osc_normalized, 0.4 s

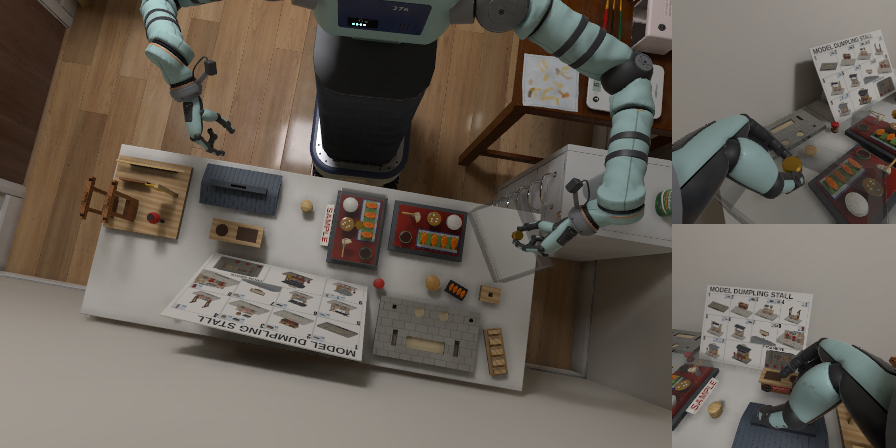R 389 -311 246, 17 64 -75, 97 -26 0, 26, tips 13 12 104, 12 66 105, 5 36 62. L 522 355 220, -15 -56 -82, -97 25 1, 9, tips 12 -24 104, 13 -53 105, 6 -38 53. Base. Camera 675 -34 1184, -14 -1 -99, -11 99 0

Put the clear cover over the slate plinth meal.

[0.000, 0.000, 0.000, 0.000, 0.000, 0.000, 0.35, 0.000, 0.000, 0.000, 0.000, 0.000, 0.000, 0.000, 0.000, 0.000, -0.029, -0.261, 0.185, 0.007, -0.006, 0.437, 1.00, 0.000, 0.000, 0.000, 0.000, 0.000, 0.000, 0.000, 0.000, 0.000, 0.000, 0.000, 0.000]
